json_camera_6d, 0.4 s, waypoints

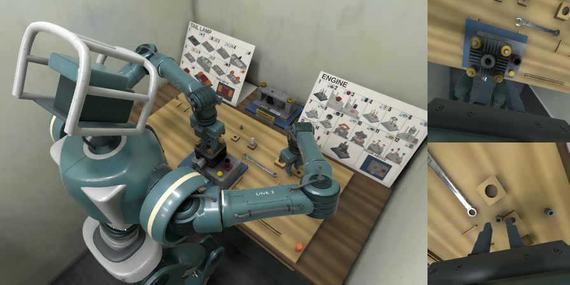R 301 98 1044, 7 64 77, 89 -39 24, 29. L -14 6 945, 7 64 76, 76 46 -46, 26. Base. Camera 947, -7 -64 -77
{"right": {"position": [0.301, 0.098, 1.044], "rotation": [-0.452, -0.664, 0.596, 0.889, -0.387, 0.244], "gripper": 0.029}, "left": {"position": [-0.014, 0.006, 0.945], "rotation": [0.643, -0.616, 0.456, 0.763, 0.458, -0.457], "gripper": 0.026}, "base": [0.000, 0.000, 0.000]}

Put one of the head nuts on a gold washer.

{"right": {"position": [0.301, 0.113, 1.062], "rotation": [-0.350, -0.708, 0.613, 0.934, -0.309, 0.178], "gripper": 0.029}, "left": {"position": [0.027, -0.053, 1.002], "rotation": [0.497, -0.688, 0.529, 0.865, 0.342, -0.368], "gripper": 0.026}, "base": [0.000, 0.000, 0.000]}
